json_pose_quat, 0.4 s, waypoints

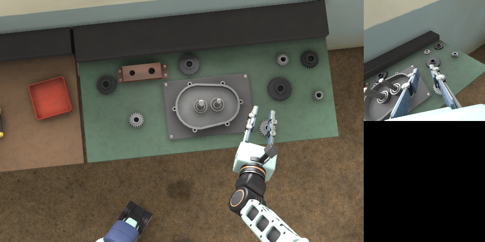R 589 2 100, 78 28 -56, 34 -94 0, 34. Camera 370 102 1427, 6 5 -100, 58 -82 -1
{"arm": {"position": [0.589, 0.002, 0.100], "rotation": [0.078, -0.870, -0.151, -0.462], "gripper": 0.034}}

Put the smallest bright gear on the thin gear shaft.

{"arm": {"position": [0.709, -0.091, 0.063], "rotation": [0.007, -0.881, -0.016, -0.473]}}
